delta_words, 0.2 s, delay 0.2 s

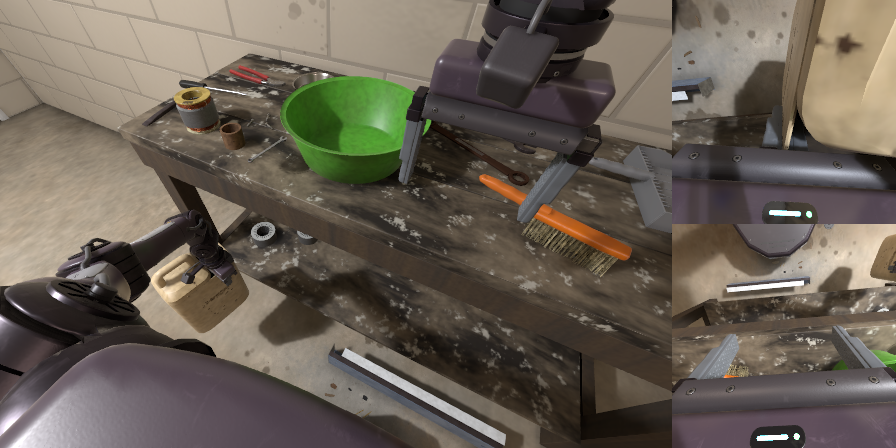R 131 202 216, 0 100 0, -89 0 46, 110. L -351 837 456, 0 100 0, -79 0 62, 3. Head 28 50. Camera 1339, 0 77 64, 100 0 0

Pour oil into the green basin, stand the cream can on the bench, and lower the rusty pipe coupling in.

R up 35 tipaway 0 L up 38 away 1 tipleft 1 close 3
